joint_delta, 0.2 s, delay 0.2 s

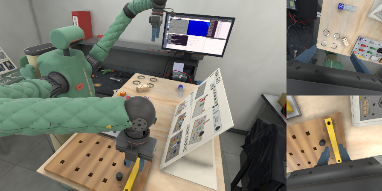R joints -34 118 41 93 113 -91 -66, 736 -565 1133, 0 0 -100, 100 -6 0, 32. L joints 151 32 -116 94 -40 98 -126, 632 111 1402, 0 0 -100, 0 -100 0, 110. Torso joints 554. Base. Camera 817 -861 1581, -20 83 -52, 96 27 6

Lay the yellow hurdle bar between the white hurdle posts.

R496498497505495508500500 B500500500
